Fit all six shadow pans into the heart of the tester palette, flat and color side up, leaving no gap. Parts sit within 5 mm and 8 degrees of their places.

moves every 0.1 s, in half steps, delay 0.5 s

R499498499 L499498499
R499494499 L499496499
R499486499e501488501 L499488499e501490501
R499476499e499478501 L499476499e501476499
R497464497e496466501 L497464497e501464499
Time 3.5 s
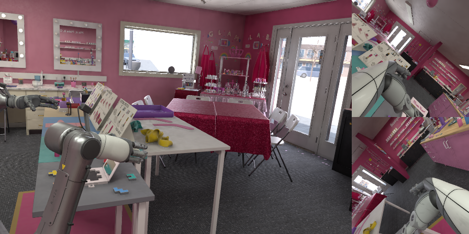C512 R466573463501526597597524492104t509490633i525612635m507613635r489613631e425632382 L347572589587517453451509413104t509510633i525388635m507387635r489387631e238631569

R497456497e500458500 L497454497e501458501
R499446499e508448500 L499446499e501450507
R499446499e507450501 L499448499e501450507
R497450500e504454501 L499452499e501454504
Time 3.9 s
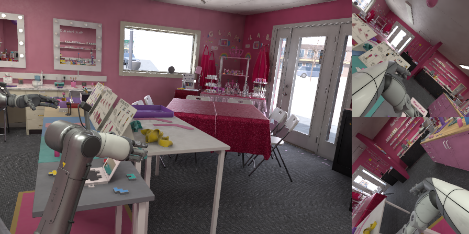C512 R466570463501526597597524492104t509490633i525612635m507613635r489613631e425629382 L347569589587517453451509413104t509510633i525388635m507387635r489387631e238628570

R497454500e501456501 L497454500e503458503
R499456499e501458501 L497454500e501458501
R499460499e499462501 L499458499e501460499
R499458499e499460501 L499458499e501460499
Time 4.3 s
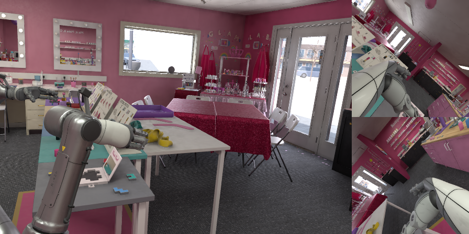C512 R466558463501526597597524492104t509490633i525612635m507613635r489613631e426619382 L347558588587517453451509413104t509510633i525388635m507387635r489387631e238618570

R499456499e500458500 L497456497e501458499
R497456497e500458500 L497456497e501458501
R497456497e500458500 L499456499e501458501
R499456499e499460501 L499458499e501458501
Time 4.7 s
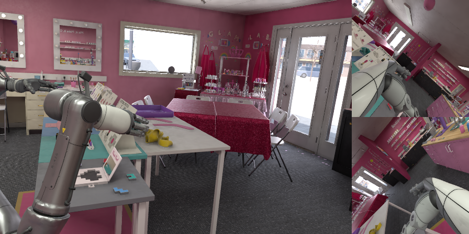C512 R466550464501526597597524492104t509490633i525612635m507613635r489613631e427610382 L347549589587517453451509413104t509510633i525388635m507387635r489387631e238609571

R499456499e500458503 L499456499e501458501
R499458499e500460500 L499456499e501458501
R499458499e499460501 L499458499e503460500
R499456499e499458501 L497458497e501460499
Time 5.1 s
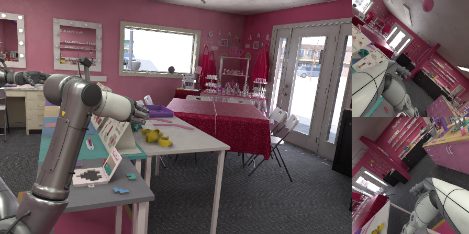C512 R466540463501526597597524492104t509490633i525612635m507613635r489613631e426600382 L347539589587517453451509413104t509510633i525388635m507387635r489387631e238600571

R497458497e496460501 L497460497e500460497
R497468497e490468502 L499466499e501466493
R499480499e493480501 L499478499e503478494
R497490500
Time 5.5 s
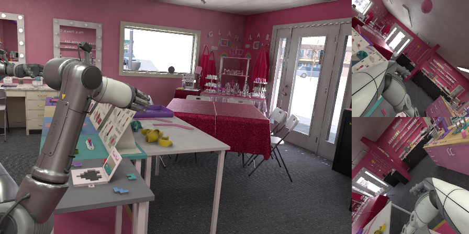C512 R466531463501526597597524492104t509490633i525612635m507613635r489613631e426591382 L347530589587517453451509413104t509510633i525388635m507387635r489387631e238591571

hold
R499496499
hold
hold
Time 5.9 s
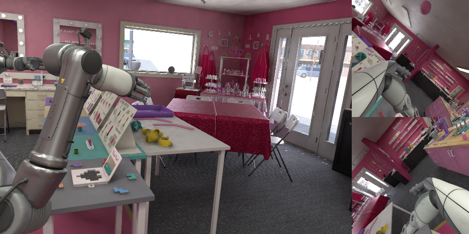C512 R466525463501526597597524492104t509490633i525612635m507613635r489613631e425585382 L347524588587517453451509413104t509510633i525388635m507387635r489387631e238584569

B500501500
B503507500
B507518500
B512531500
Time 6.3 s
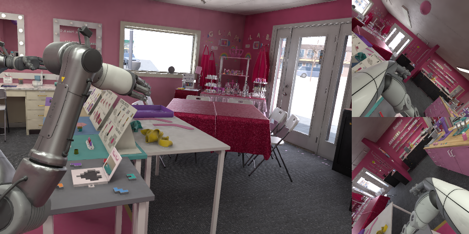C512 R466525463501526597597524492104t509490633i525612635m507613635r489613631e425584382 L348524589587517453451509413104t509510633i525388635m507387635r489387631e238584569

B517542500
B520550500
B522556500
B523558500
B522556500
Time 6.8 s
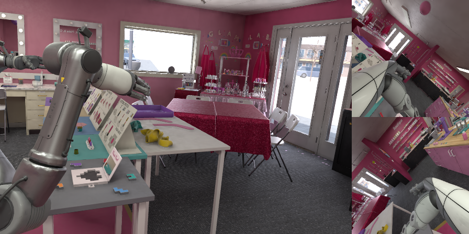C512 R465526467501525597597524492104t509490633i525612635m507613635r489613631e422584389 L346524592587518453451509413104t509510633i525388635m507387635r489387631e235584576

B520551500
B517543500
B513532500
B508520500
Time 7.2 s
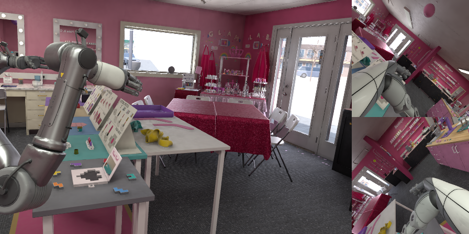C512 R453525494501526597597524492104t509490633i525612635m507613635r489613631e413584412 L335524619587517453451509413104t509510633i525388635m507387635r489387631e225584599

hold
hold
hold
hold
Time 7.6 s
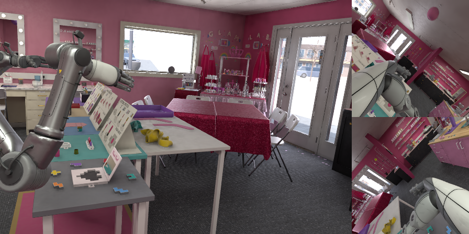C512 R446525511501526597597524492104t509490633i525612635m507613635r489613631e405584430 L327525637587517453451508413104t509510633i525388635m507387635r489387631e218584618

hold
hold
hold
hold
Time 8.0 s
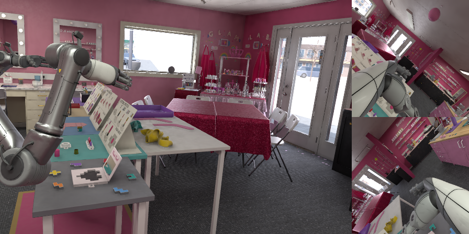C512 R445525513501526597597524492104t509490633i525612635m507613635r489613631e404584432 L326524638587517453451509413104t509510633i525388635m507387635r489387631e217584620

hold
R497498500
R492496509504496501500e501500501
R483494520510492507500e500500500
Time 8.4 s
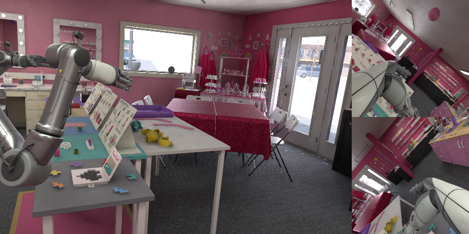C512 R445525514501526597597524492104t509490633i525612635m507613635r489613631e404584432 L326524639587517453451509413104t509510633i525388635m507387635r489387631e217584620

R473490533517486511500e500498497
R464486543523480517500e499498496
R457484550530476524500e499498496
R448480553534472534500e497498494
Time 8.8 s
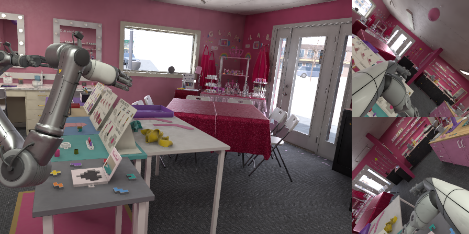C512 R445525514501525597597524493104t509490633i525612635m507613635r489613631e404584432 L326524639587517453451509413104t509510633i525388635m507387635r489387631e217584620

R441476554540468545500e497498494
R440470553544468558500e497498492
R445468547547466572500e496500490
R459468539549466584500e493500490
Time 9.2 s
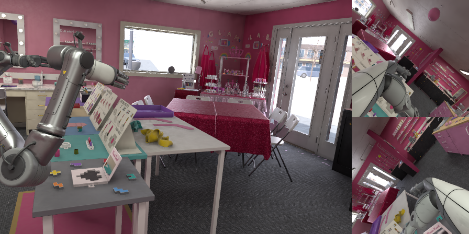C512 R438522522488512599594534508104t509490633i525612635m507613635r489613631e404584431 L326524639587517453451509413104t509510633i525388635m507387635r489387631e217584620

R482474533548470600500e491500489
R510486527544472616500e493500487
R541504524541478630500e493500487
R572536523537486640500e490502487
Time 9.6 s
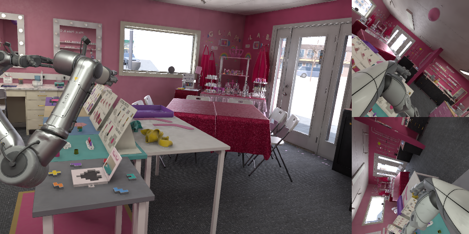C512 R424514535468468589565561545104t509490633i525612635m507613635r489613631e404583429 L326524639587517453451509413104t509510633i525388635m507387635r489387631e217584620

R598578523531494648500e489500486 L499498499
R613630521526504657500e489500483
R618686514519516661500
R605738499510528661500
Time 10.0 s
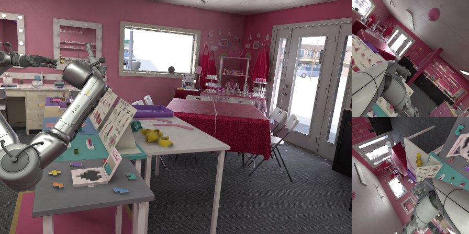C512 R427509541499426567496567574104t509490633i525612635m507613635r489613631e403582426 L326524639587517453451509413104t509510633i525388635m507387635r489387631e217584620

R578782475503540657500
R539810449495554649500
R499804426487564639500e500488486
R467754423486568620500e517480500
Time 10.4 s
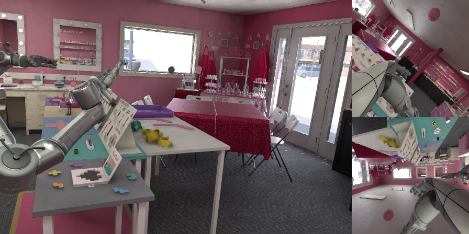C512 R453536545574458553448513584104t509490633i525612635m506613635r489613631e400582423 L326524639587517453451509413104t509510633i525388635m507387635r489387631e217584620

R458672442490570593500e536478521
R463592475495568571500e551478545
R473532502499564552500e561474557
R482498513500560537500e561470563
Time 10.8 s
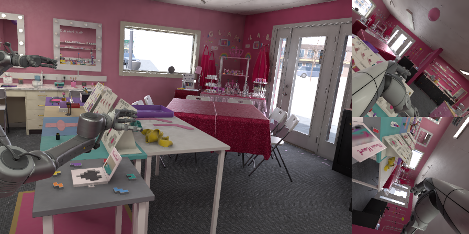C512 R464602535582553521492475597104t509490633i525612635m506613635r489613631e397582419 L326524639587517453451509413104t509510633i525388635m507387635r489387631e217584620

R486484511500556525500e557470562
R487478507499552518500e549470556
R489476500499546513500e542472549
R490474499499540507500e534474542
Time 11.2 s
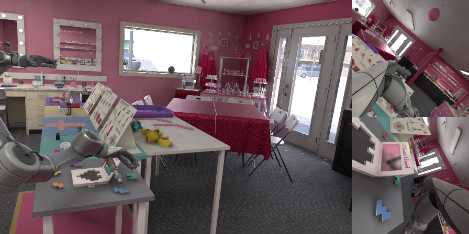C512 R456628527547588490543487589104t509490633i525612635m506613635r489613631e405578425 L326524639587517453451509413104t509510633i525388635m507387635r489387631e217584620

R493478496499534504500e529478536
R496480496497526503500e522480532
R497484497497518500500e516486524
R497488497497512500500e510492518
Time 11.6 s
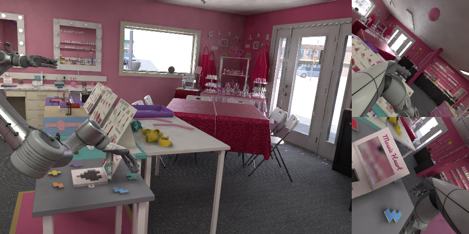C512 R452626528524594476576497565104t509490633i525612635m506613635r489613631e415572436 L326524639587517453451509413104t509510633i525388635m507387635r489387631e217584620

Re506496511
R499496499500502500500
hold
hold
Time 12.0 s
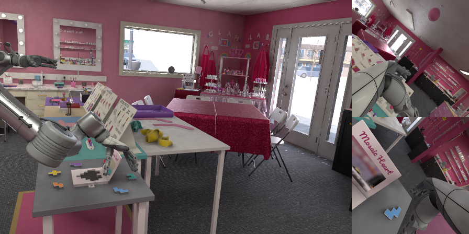C512 R451622528515594470589500545104t509490633i525612635m506613635r489613631e420568442 L326524639587517453451509413104t509510633i525388635m507387635r489387631e217584620

hold
hold
R499498499
hold
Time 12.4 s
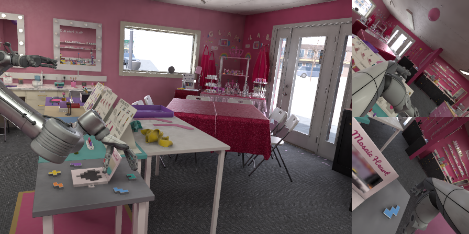C512 R451621527514594469591500542104t509490633i525612635m506613635r489613631e420567443 L326524639587517453451509413104t509510633i525388635m507387635r489387631e217584619

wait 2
Ri498500500m499491500r500497500
Ri496500500m499468493r499473500
Ri493500500m499444471r499442481
Ri494500500m501450453r500438454
Rm502471456r501464447
Rr501488465
Rm500497490r501498487
R499498499i499500500r501499493
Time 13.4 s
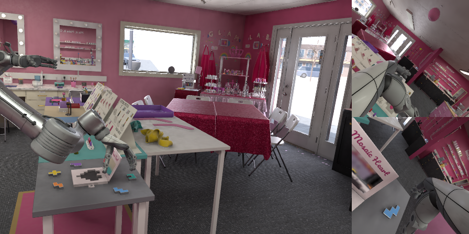C512 R450621527514594469591500543088t509490633i520612635m504576626r487581629e420567443 L326524639587517453451509413104t509510633i525388635m507387635r489387631e217584620

hold
Rr500501497
hold
hold
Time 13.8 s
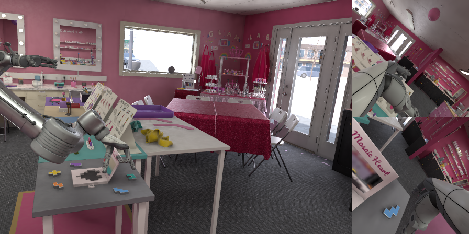C512 R450621527514594469591500543073t509490633i517612634m506547582r489543576e420567443 L326524639587517453451509413104t509510633i525388635m507387635r489387631e217584620

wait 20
R499516496t500504501i500494501
R499536496501500499500t501507501i500491501
R499558496501500496500t501510501i500489501
R499570496503500494500t502510500i500490500
R500558497t501509500i500490500
